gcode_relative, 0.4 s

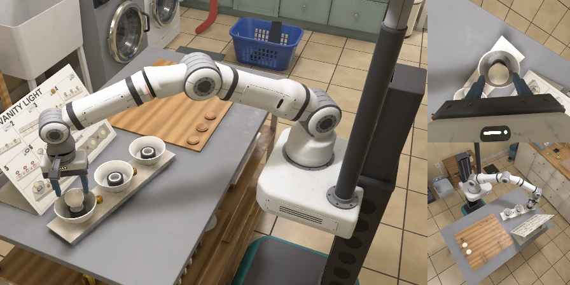R 611 467 138, 0 0 -100, 84 54 0, 62. Base. Camera -62 1081 1015, 29 -71 -64, -92 -40 2

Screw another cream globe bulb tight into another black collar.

G91 G1 X0.0 Y-35.2 Z16.9
